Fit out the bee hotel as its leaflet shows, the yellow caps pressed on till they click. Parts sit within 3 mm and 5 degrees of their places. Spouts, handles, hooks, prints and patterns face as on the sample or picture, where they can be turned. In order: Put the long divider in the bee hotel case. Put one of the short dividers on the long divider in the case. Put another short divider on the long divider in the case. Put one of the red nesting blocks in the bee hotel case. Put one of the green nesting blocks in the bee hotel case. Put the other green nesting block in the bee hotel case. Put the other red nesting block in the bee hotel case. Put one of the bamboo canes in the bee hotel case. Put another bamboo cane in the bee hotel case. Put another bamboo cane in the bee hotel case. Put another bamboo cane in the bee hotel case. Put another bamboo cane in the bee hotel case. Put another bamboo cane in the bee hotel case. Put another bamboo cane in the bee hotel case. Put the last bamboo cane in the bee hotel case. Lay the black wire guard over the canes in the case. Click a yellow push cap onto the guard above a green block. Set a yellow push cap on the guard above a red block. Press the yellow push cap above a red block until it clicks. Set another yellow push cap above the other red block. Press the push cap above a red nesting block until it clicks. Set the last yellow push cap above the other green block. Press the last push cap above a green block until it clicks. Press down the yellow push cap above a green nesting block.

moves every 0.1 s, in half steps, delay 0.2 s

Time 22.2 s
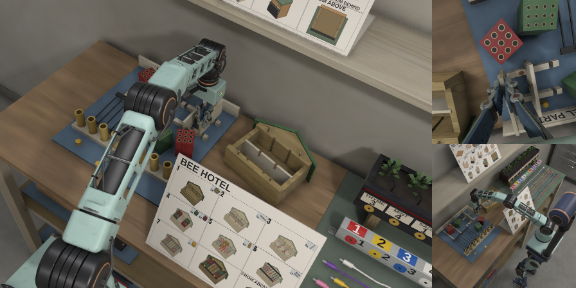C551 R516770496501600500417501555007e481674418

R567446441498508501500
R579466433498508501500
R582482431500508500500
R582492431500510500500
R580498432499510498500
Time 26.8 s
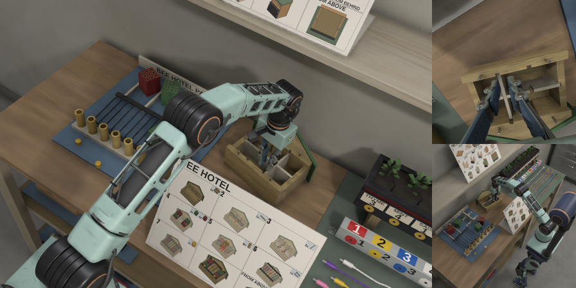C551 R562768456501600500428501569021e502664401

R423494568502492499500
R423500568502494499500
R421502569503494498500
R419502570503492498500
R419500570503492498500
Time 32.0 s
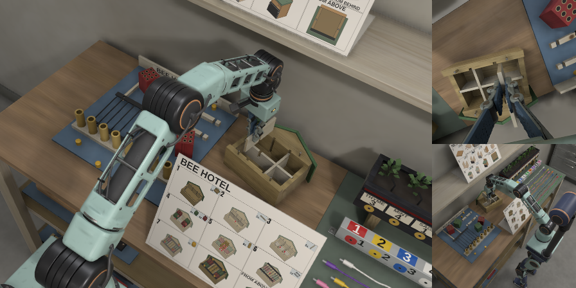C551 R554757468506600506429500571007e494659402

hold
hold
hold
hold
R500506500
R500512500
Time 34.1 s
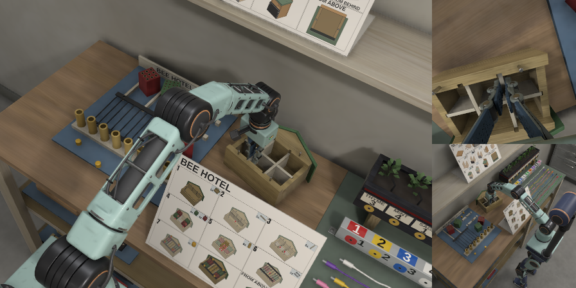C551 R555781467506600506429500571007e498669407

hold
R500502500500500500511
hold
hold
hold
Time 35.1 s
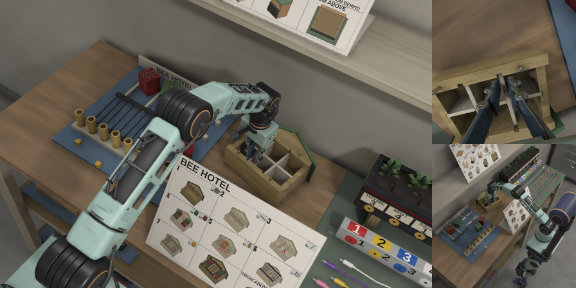C551 R555778468506600506430500571018e498668406

R452430514499532503540
R427452520498536504540
R413476524496536505540
R409490525498536504529
R406500524498538504500
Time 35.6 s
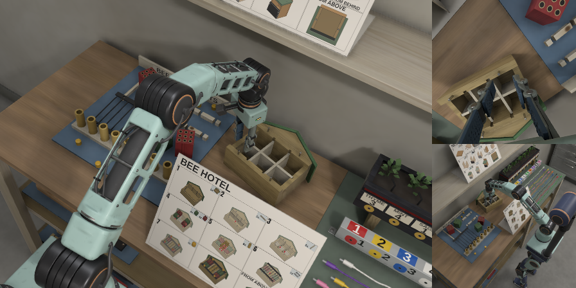C551 R541763472505600503453499588053e486658407

R405502525498538504500
R407504526498538504500
R407506526499538506500
R409512525499536506500
R417518522498534504500
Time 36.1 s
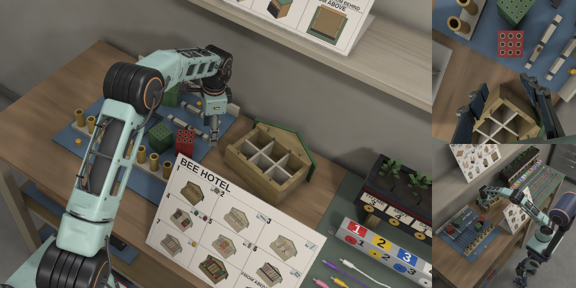C551 R515764479502600500488500599068e471656411

R441526516499526503500
R472528508501514502500
R492516503
R498506501500502500500
R500500500
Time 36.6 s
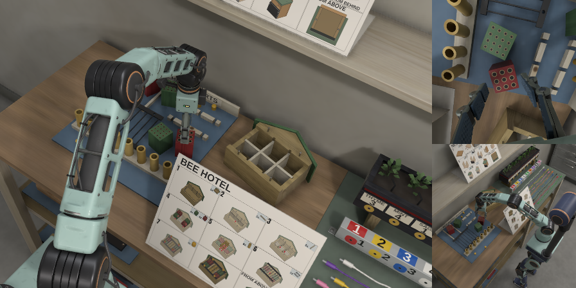C551 R502769483501600500507500600068e465658414

hold
hold
R500500500
R500504500
R500508500
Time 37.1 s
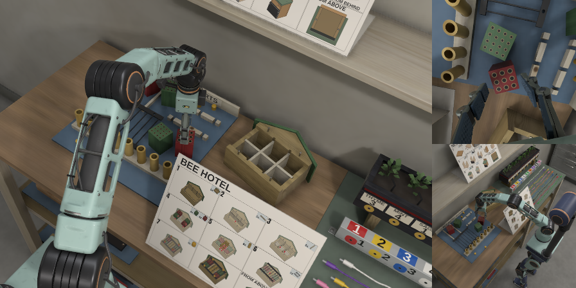C551 R502769483501600500508500600068e465658414

R500516500498498501500
R499526503
R501530502499500503500
R500522500
R502512499
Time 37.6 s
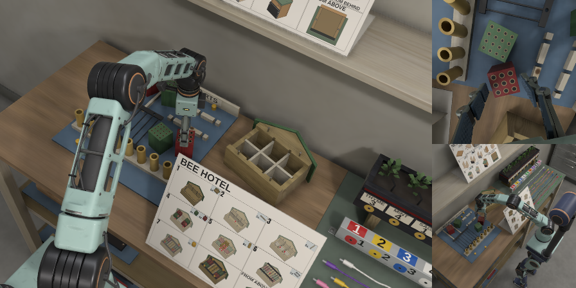C551 R502774483500600499507501600068e466661416

hold
hold
R498500501500500500479
hold
R500500500
hold
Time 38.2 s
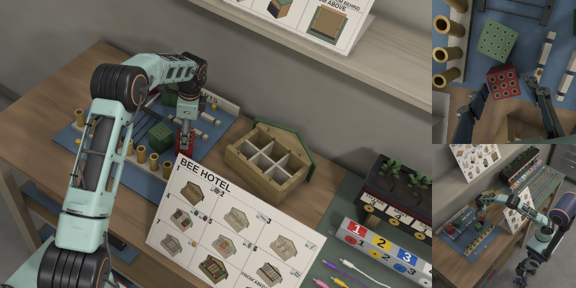C551 R502776483499600499507501600066e466662416

hold
hold
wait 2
R500484500500498500500
R500462500500494500500
R506434501500488500500
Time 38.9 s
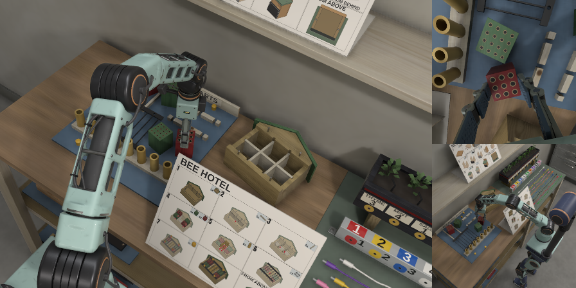C551 R502776483499600499507501600055e466662416

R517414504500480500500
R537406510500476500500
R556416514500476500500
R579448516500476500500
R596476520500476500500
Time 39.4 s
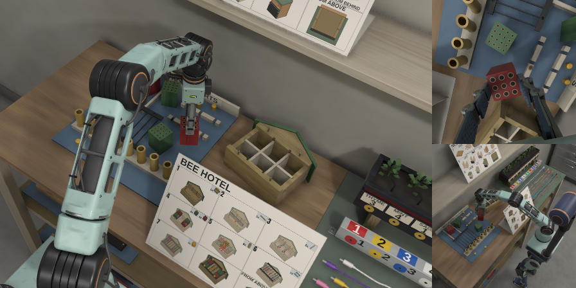C551 R507755484500600499491501600055e470656411

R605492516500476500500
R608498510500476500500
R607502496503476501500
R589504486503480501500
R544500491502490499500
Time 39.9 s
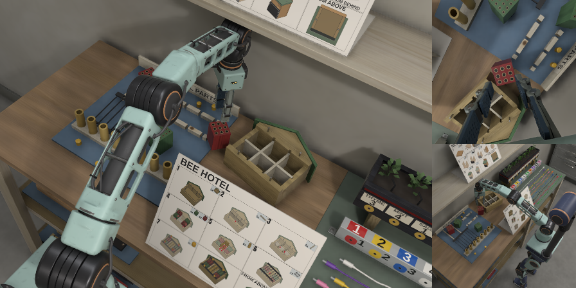C551 R534750487499600498468502595047e490674415

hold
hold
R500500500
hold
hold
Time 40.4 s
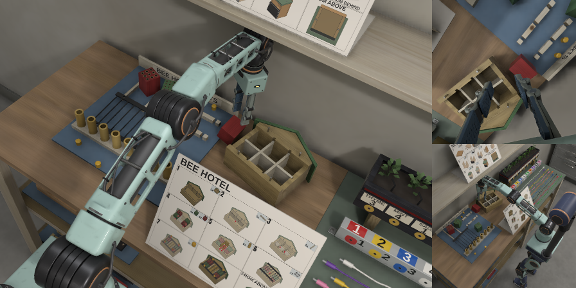C551 R542750486499600499462501592047e493677414

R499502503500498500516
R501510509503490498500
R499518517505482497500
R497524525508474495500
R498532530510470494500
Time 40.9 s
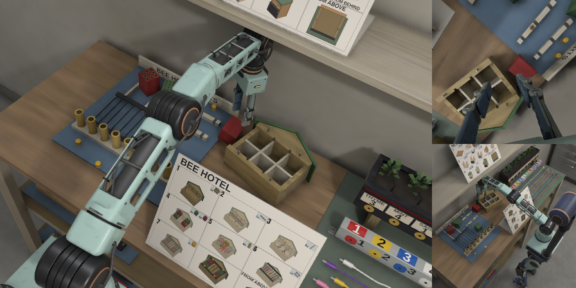C551 R543752487500600500457500590063e493678414

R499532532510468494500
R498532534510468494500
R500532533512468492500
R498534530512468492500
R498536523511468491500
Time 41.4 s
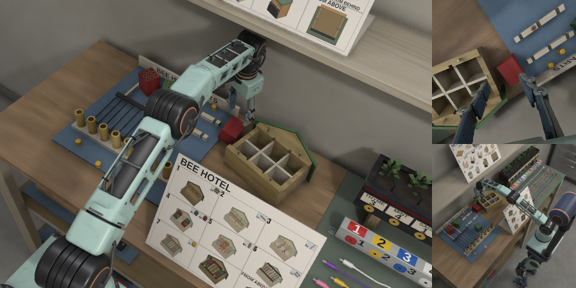C551 R542760495504599510433496574063e492679415

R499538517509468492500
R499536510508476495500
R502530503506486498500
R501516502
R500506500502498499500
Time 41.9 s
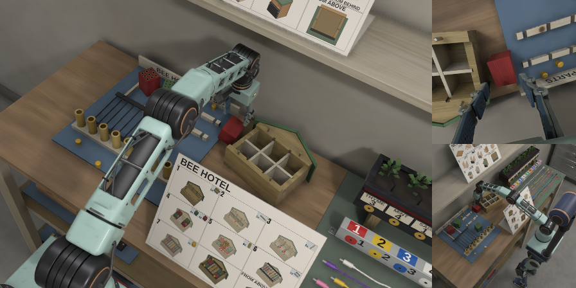C551 R542770500506598519415495553063e492678415

hold
hold
R501504502498500501500
R502512503
R503526505
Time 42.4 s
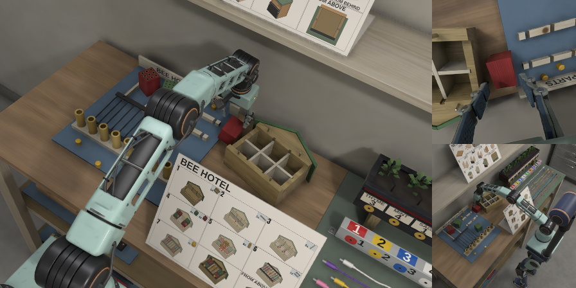C551 R542771500507598521414495552063e492677414

R503534505
R503538508
R503536508
R502528506
R500516504
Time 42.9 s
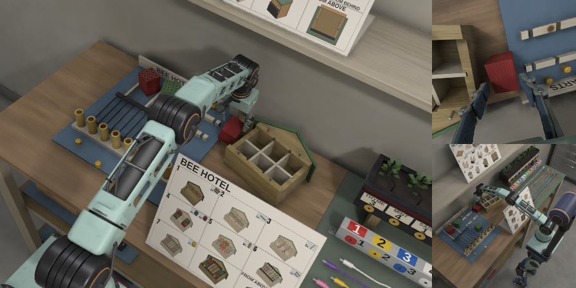C551 R543779502506598520414495552063e494686417

hold
R500502500
R500500500500500500482
hold
hold
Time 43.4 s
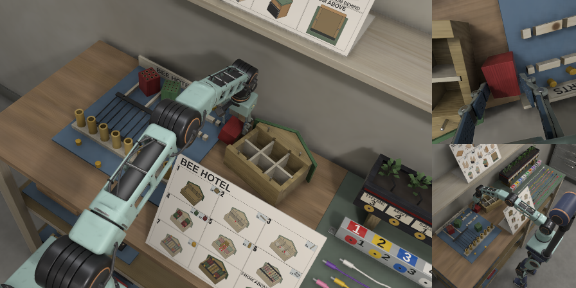C551 R543782503506598520414495552063e494688417

hold
hold
hold
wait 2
R500486500
R500468500500498500500
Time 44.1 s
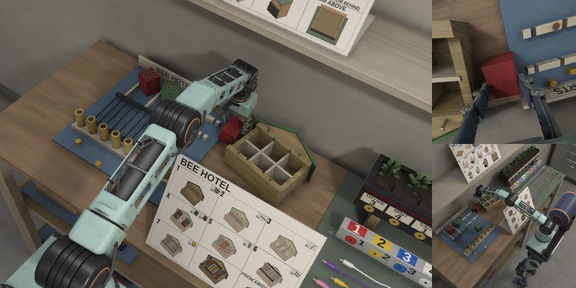C551 R543783503506598520414495552056e494688417

R497444499500492500500
R494428494501486497500
R480414484501480497500
R462408474501474497500
R445418459500472496500
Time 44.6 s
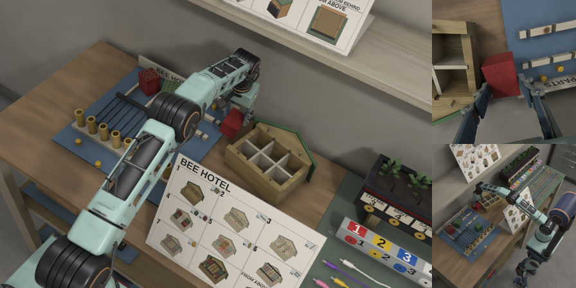C551 R541767501505598521410496543056e492676414

R432436449500472496500
R423454442498472497500
R418468438498472497500
R413482437498472497500
R414490436498474497500
